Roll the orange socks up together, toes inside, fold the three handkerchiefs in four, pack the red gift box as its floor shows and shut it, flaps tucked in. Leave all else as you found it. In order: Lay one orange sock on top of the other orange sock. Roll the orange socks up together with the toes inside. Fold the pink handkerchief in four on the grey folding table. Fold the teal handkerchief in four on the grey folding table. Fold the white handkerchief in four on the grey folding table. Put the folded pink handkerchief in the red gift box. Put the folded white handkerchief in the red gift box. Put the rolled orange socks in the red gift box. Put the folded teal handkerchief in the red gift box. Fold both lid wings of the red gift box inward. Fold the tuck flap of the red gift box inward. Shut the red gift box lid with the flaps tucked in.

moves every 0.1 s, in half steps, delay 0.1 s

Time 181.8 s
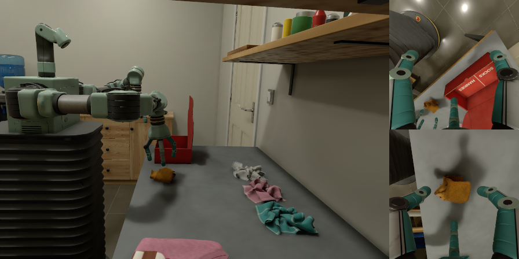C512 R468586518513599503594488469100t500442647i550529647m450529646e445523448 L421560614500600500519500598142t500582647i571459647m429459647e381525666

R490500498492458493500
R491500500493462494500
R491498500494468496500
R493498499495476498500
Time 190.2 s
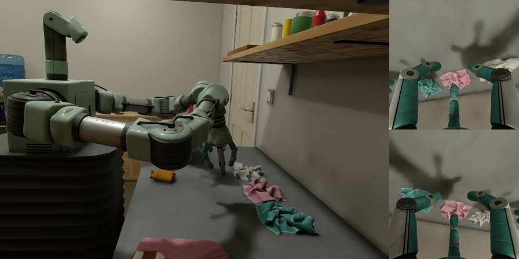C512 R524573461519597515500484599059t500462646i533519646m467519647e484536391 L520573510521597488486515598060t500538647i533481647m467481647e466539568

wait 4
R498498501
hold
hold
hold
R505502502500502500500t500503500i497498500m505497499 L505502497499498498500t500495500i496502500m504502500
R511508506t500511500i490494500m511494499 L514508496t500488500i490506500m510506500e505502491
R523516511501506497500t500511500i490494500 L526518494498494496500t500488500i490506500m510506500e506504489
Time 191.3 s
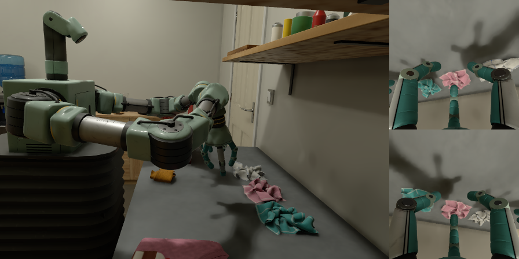C512 R524573462519597516500484599058t500463646i532519646m468518647e484536391 L520573510521597488486515598058t500537647i532481647m468481647e466539568

R533524513502508495500t500511500i490494500m510494500e502510519 L537524494497494495500t500488500i490506500m510506500e509508482
R542532518504510494500t500501500i498499500m502499500e504514522 L545532492497490493500t500496499i496502499m504502499e508518479
R549536519506510493500t500504499i494496498m506496498 L550536490497490493500t500489496i487507495m513507495
R550540523506510493500t500504500i496498500m503498500 L555540490497490493500t500498499i498501499m502501499
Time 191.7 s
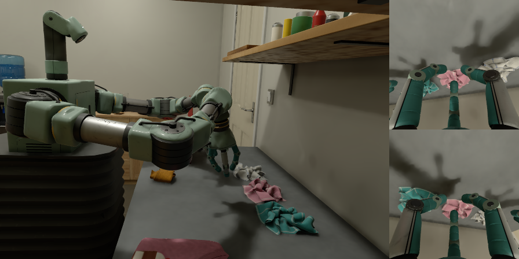C512 R528576463521597516503483599033t500475646i522513647m479512646e484537394 L526576509523596487483517597032t500523647i521488647m479488647e467540567

R552542522504510494500t500504500e504522538 L555540490495490494500t500492497i490506496m510506496e515516466
R552542522505510496500t500501501i501501501m499501501e503518540 L555540490496490495500t500502502i502499502m498499502
R555540523505510496500t500502499i496498498m504498498e505512544 L555540490496490495500t500498499i497502499m503502499
R554540521505510497500t500501500i499499500m501500500 L555540490496490495500t500505502i505497503m495497503
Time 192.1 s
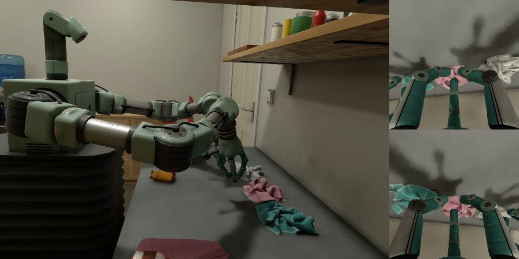C512 R537583467524596517508481598027t500478646i518511647m482511646e485540399 L534583507527595486478520596016t500517644i513492644m487492644e468543562

R552542522505510497500t500503499i496498499m503498499 L555542490496490497500t500503501i503498502m497498502
R552542522504510498500t500505498i493496497m506496497 L553540491496490497500t500503502
R555542523504510500500t500507497i490494495m509494495 L552542489496490500500
R555542523504508500500t500498502i503502502m497502502 L551542491496490500500
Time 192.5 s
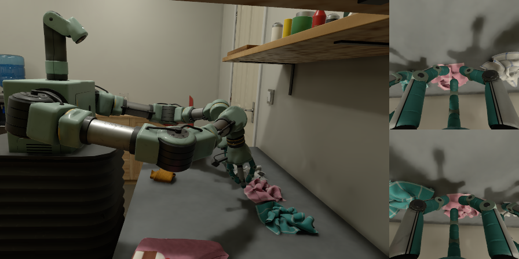C512 R546590471526595518513478597019t500481645i515509645m485509645e485543406 L543590506529595486474522594024t500521646i517490646m483490646e471546556

R552540522504508500500t500496502i507504503 L551542491496492500500
R549540519503508501500 L547538491497492499500
R544536519503508501500 L542536491497492499500
R535530514503506501500 L534528493498494501500
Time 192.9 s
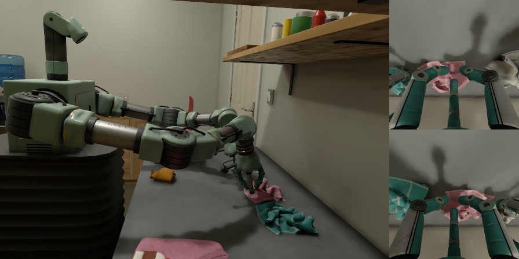C512 R555597474526595519518476596023t500480646i517510646m483510646e485545417 L552597505529595485469524592025t500521647i517490646m483490646e473548547

R525522510 L524522495498496501500
R513512505 L514512496
R504504503500502500500
hold
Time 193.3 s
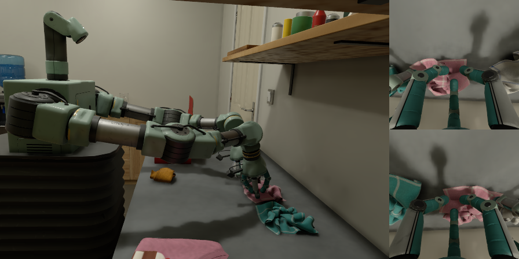C512 R560601476526595519520475595025t500480646i518511646m482510647e485544427 L557601504528595485467525591025t500521647i517490646m483490646e475549541

hold
hold
hold
hold
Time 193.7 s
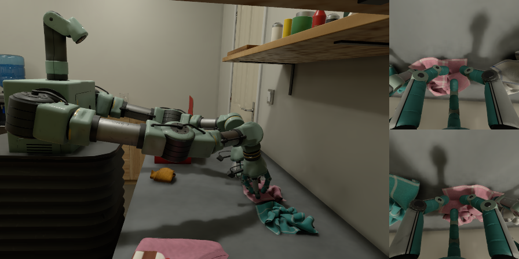C512 R561602477526595519521476595025t500480646i518511646m482510647e484544429 L557601504529595485466525591025t500521647i517490646m483490646e475549540

hold
R494496496
L496496500
R493496494
hold
R492496497
hold
